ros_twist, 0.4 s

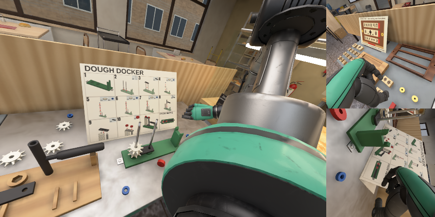R 249 -609 90, 54 -49 -69, 68 73 1, 18, tips 17 24 107, 17 70 108, 6 43 74, -10 41 66, -21 40 59. L 548 203 282, 13 -23 -97, -87 -49 0, 17, tips 15 -25 124, 15 -70 126, 6 -43 74, -10 -40 66, -21 -39 59. Base. Head -59 25. Camera 172 -79 426, 33 -77 -54, -82 -52 24

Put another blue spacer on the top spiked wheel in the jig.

right_twist: {linear: {x: 0.002, y: -0.043, z: -0.018}, angular: {x: 0.13, y: 0.03, z: -0.33}}
right_gripper: {position: 0.018}
right_thumb: {thumb_x: 0.000, thumb_y: 0.000, thumb_z: 0.000}
right_index: {index_x: 0.000, index_y: 0.000, index_z: 0.000}
right_middle: {middle_x: 0.000, middle_y: 0.000, middle_z: 0.000}
right_ring: {ring_x: 0.000, ring_y: 0.000, ring_z: 0.000}
right_little: {little_x: 0.000, little_y: 0.000, little_z: 0.000}
left_twist: {linear: {x: 0.000, y: 0.000, z: 0.000}, angular: {x: 0.00, y: 0.00, z: 0.00}}
left_gripper: {position: 0.017}
left_thumb: {thumb_x: 0.000, thumb_y: 0.000, thumb_z: 0.000}
left_index: {index_x: 0.000, index_y: 0.000, index_z: 0.000}
left_middle: {middle_x: 0.000, middle_y: 0.000, middle_z: 0.000}
left_ring: {ring_x: 0.000, ring_y: 0.000, ring_z: 0.000}
left_little: {little_x: 0.000, little_y: 0.000, little_z: 0.000}
cmd_vel: {linear: {x: 0.000, y: 0.000}, angular: {z: 0.000}}
head: {pan: 0.00, tilt: 0.00}
